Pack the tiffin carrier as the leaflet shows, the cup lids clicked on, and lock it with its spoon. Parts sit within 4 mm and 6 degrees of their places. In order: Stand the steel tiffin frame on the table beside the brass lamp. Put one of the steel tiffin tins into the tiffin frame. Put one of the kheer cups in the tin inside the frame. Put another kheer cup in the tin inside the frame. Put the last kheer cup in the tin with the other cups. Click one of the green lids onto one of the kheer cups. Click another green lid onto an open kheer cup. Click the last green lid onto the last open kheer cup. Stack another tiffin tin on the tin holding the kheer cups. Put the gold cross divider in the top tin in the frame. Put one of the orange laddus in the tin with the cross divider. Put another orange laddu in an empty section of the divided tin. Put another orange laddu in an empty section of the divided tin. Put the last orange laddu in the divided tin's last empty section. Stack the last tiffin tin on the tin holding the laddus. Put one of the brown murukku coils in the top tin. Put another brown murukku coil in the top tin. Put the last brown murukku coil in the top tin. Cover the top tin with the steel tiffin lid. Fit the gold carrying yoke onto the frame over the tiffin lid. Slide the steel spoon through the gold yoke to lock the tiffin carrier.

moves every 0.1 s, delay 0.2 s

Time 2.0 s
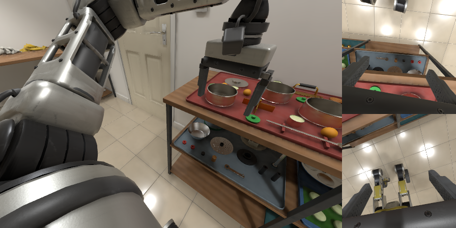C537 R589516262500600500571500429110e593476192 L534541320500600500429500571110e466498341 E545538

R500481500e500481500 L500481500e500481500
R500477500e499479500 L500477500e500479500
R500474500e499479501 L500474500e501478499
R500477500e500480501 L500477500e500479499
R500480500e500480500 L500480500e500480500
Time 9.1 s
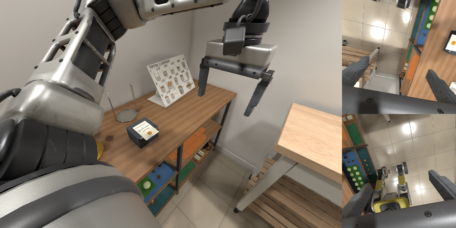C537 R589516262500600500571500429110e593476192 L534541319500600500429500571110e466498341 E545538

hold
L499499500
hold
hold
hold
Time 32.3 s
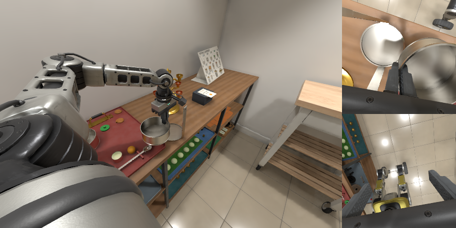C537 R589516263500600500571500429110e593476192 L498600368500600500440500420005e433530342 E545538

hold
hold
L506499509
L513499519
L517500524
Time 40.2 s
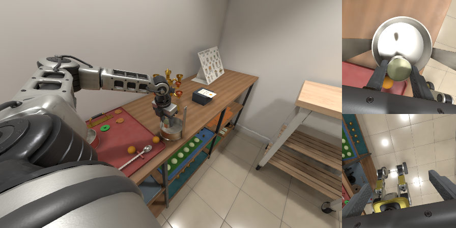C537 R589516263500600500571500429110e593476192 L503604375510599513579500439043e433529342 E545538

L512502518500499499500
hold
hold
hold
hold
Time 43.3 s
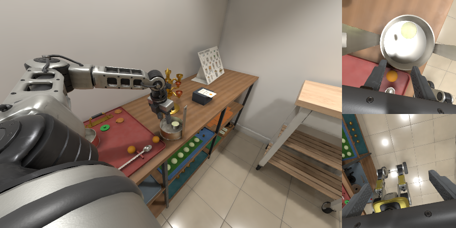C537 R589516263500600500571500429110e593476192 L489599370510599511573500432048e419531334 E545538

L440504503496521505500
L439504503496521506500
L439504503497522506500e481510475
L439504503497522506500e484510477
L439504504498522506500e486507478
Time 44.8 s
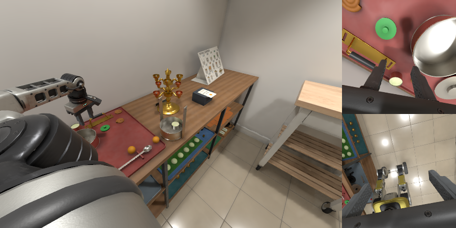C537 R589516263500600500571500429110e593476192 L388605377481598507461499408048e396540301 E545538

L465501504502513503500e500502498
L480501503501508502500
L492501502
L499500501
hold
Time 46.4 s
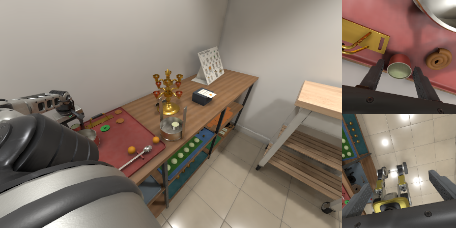C537 R589516262500600500571500429110e593476192 L369621382478596515443500418056e399545307 E545538

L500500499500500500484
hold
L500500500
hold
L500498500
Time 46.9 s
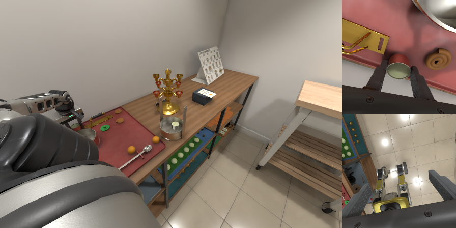C537 R589516263500600500571500429110e593476192 L369621381478596515443500418043e399545307 E545538

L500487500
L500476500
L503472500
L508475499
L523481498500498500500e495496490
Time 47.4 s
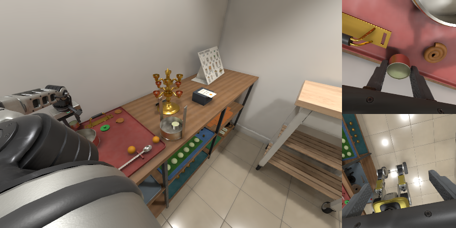C537 R589516263500600500571500429110e593476192 L369612382478596515443500418044e398542305 E545538

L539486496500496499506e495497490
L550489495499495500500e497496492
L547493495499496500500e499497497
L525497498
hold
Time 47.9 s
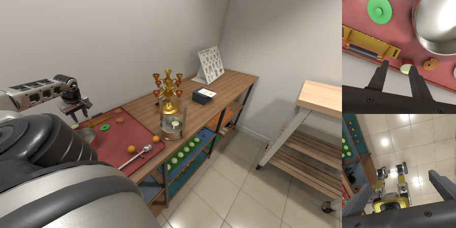C537 R589516263500600500571500429110e593476192 L390604379477596514448500415040e395539301 E545538

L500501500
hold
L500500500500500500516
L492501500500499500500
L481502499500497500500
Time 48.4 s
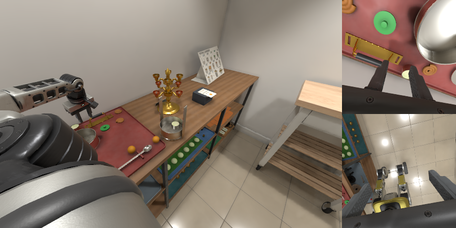C537 R589516263500600500571500429110e593476192 L391604379478597514448500415045e396539301 E545538

L471503498500495500500
L462504497500494500500
L463504497500495500500
L472504498500496500500e502506502
L484502500e502506502
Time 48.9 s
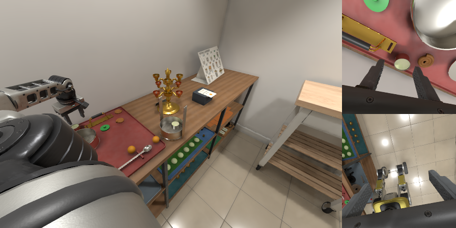C537 R589516263500600500571500429110e593476192 L375606378477597511455500410056e396539301 E545538

L494501500500499500500e501501501
Le500499499
hold
hold
L499501500
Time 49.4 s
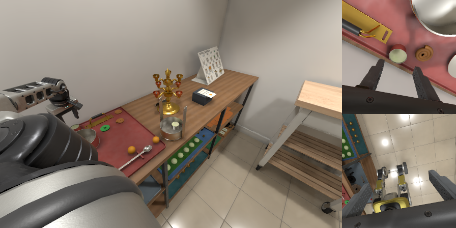C537 R589516263500600500571500429110e593476192 L371607378477597511457500410056e396540302 E545538

L497510502
L496520504
L496526505
L497526503
L499520502
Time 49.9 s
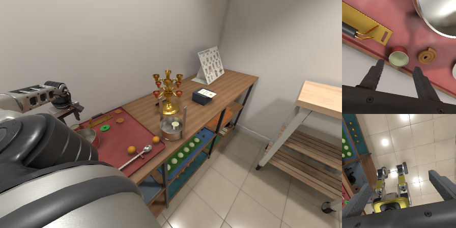C537 R589516263500600500571500429110e593476192 L369614379477597511457500410056e398542306 E545538

L500514500
L500507500
hold
hold
L500500499500500501484
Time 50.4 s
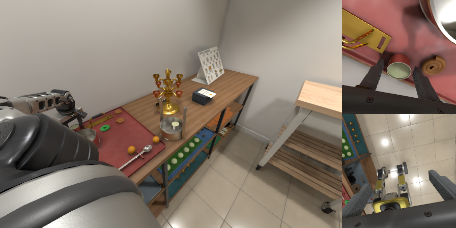C537 R589516263500600500571500429110e593476192 L369621380477597511457500410056e399543308 E545538

hold
L500500500500500500500
hold
hold
hold
L500498500
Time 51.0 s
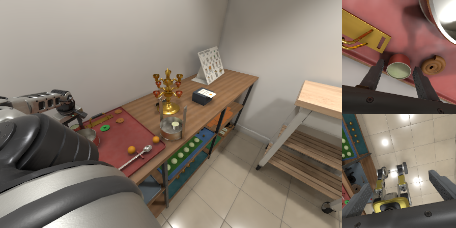C537 R589516263500600500571500429110e593476192 L369621380476596511457500410045e399543308 E545538

L500487500e497500495
L500476500
L503472499
L508475499
L523481498500499500500
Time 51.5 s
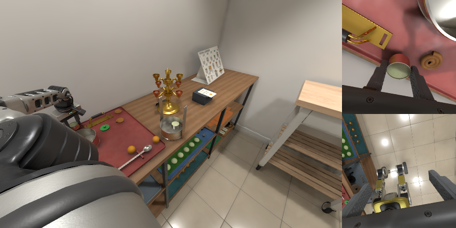C537 R589516262500600500571500429110e593476192 L369613380476596511457500410043e398541305 E545538

L539486497500498500500e496498492
L550489496500497500500e497498493
L556492496500497500500e499497498
L559493495499497500500e502498505
L560493496500497499500e504498510
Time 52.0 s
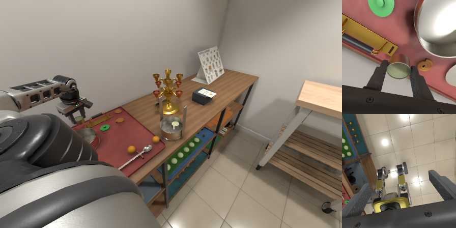C537 R589515263500600500571500429110e593476192 L388604378476596511460500408043e396538302 E545538

L560494495500497499500e506499514
L560493495499497500500e508498518
L560493495500497500500e511496523
L560493495500497499500e514495526
L559493495e517496528
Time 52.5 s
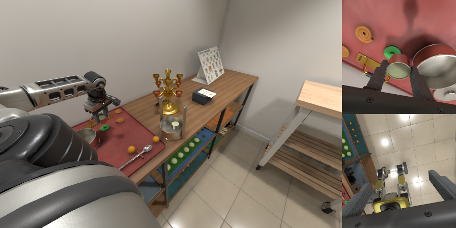C537 R589516263500600500571500429110e593476192 L421600375475596509466500406043e400537310 E545538

L559493495499498499500
L559493495499497500500
L560493495500497500500
L559493495500497500500
L559492495500497499500
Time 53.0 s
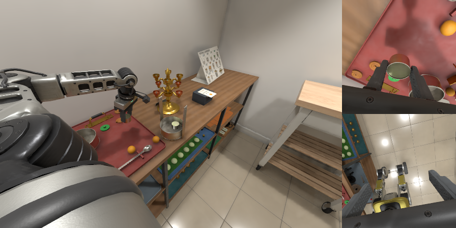C537 R589516263500600500571500429110e593476192 L454596372475596508470500405043e412533327 E545538

L559492496500497499500
L558494496500497500500e546489527
L553498499500498500500e546490523
L545503505500498499500e541494517
L530513512
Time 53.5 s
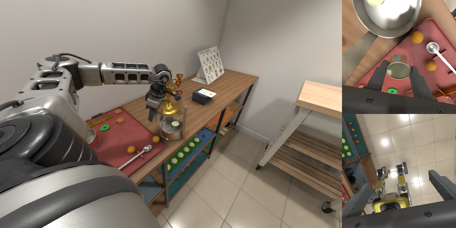C537 R589516263500600500571500429110e593476192 L487593370474596506476500403043e436528343 E545538

L515522517
L503524515
L497521510501500500500
L496512505
L498504502
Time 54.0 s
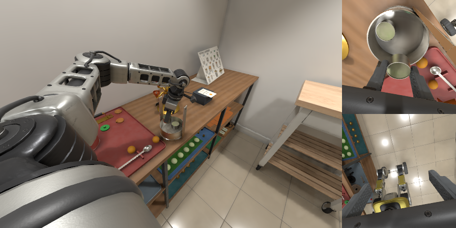C537 R589516263500600500571500429110e593476192 L497602376474597505477500403043e447531347 E545538

hold
hold
L497506500
L495514500
L496524500
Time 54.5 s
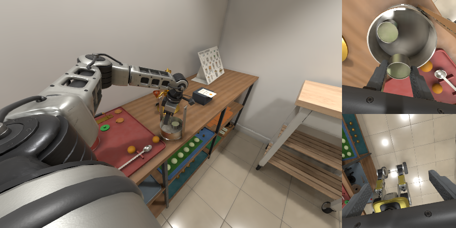C537 R589516263500600500571500429110e593476192 L497605377475597506477500403043e447531347 E545538

L499530500
L501526500
L501517500
L500508500
hold
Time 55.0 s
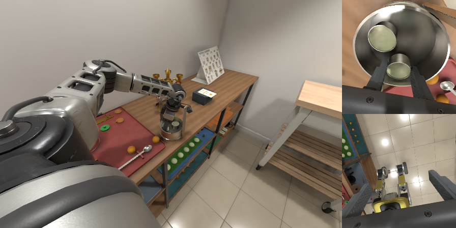C537 R589516263500600500571500429110e593476192 L495618377474596506477500403043e449536347 E545538

L500500500
hold
L500500500499500500505
hold
hold
hold
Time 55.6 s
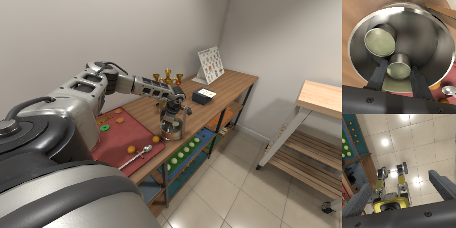C537 R589516263500600500571500429110e593476192 L495619377474597505477499403048e449536347 E545538

L500498500
L500487500
L501474500
L503469500
L504470498500497500500
L505472491500487500500e500489499
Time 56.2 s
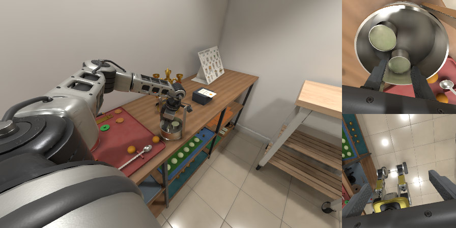C537 R589516263500600500571500429110e593476192 L496611377475597506477500403048e447533347 E545538

L505474484500478500500e498489499
L498478480500476499500
L487484480500480498500
L470494482500490496500
L455502485500500495500
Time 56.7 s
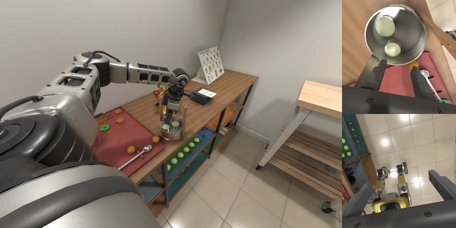C537 R589516263500600500571500429110e593476192 L496597370475597498508500400048e442529345 E545538

L446506487500506494500
L444508488500509493500
L443509488500509493500
L443509488500509493500e452511448
L443509488499510493500e459513445
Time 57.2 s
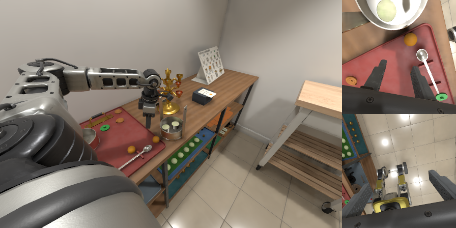C537 R589516263500600500571500429110e593476192 L470599362487599499504500400048e411533326 E545538

L443509488499510494500
L443509487499509494500
L443508487499509494500
L445507487499509493500e486505453
L448508488499508494500e491505461
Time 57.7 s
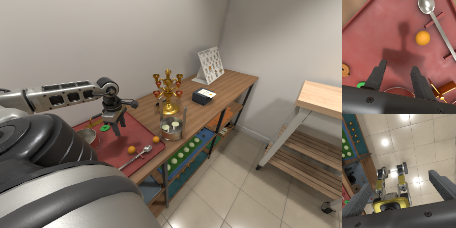C537 R589516263500600500571500429110e593476192 L438604355500600499486499401048e394538296 E545538

L460506491499507496500e496504476
L473504494499505497500
L486502497
L496501499500501500500
hold
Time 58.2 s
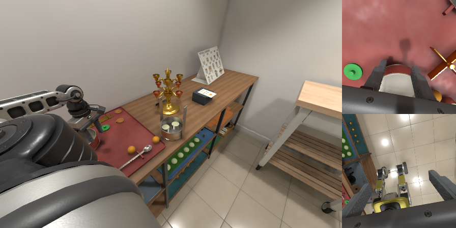C537 R589516263500600500571500429110e593476192 L416607350509600497474500403048e391540283 E545538

hold
B497500500
B487500500
B473500500
B460500501
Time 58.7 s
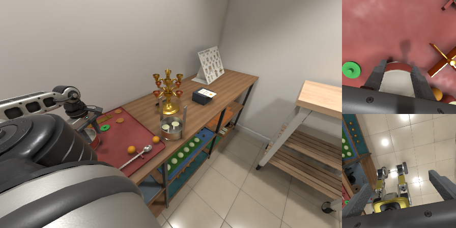C538 R589516263500600500571500429110e592476191 L416607350509600497473500404048e390540282 E545538

B450500501
B443500501
B440500500
B441500500
B446500501
